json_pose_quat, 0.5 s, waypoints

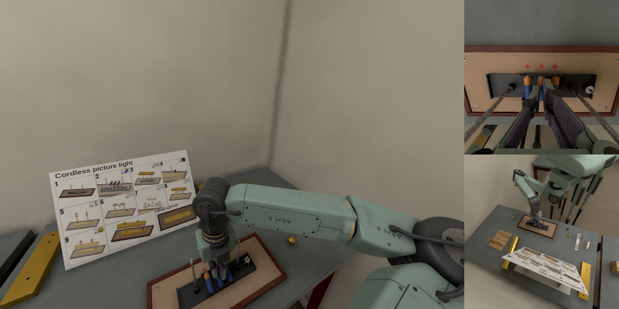R 498 66 56, 0 0 -100, 51 -86 0, 5. Base. Camera 248 7 517, 91 7 -41, 8 -100 0
{"arm": {"position": [0.498, 0.066, 0.056], "rotation": [0.000, -0.964, -0.267, -0.001], "gripper": 0.005}, "base": [0.000, 0.000, 0.000]}

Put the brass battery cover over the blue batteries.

{"arm": {"position": [0.539, 0.131, 0.071], "rotation": [0.001, -0.964, -0.267, 0.001], "gripper": 0.055}}
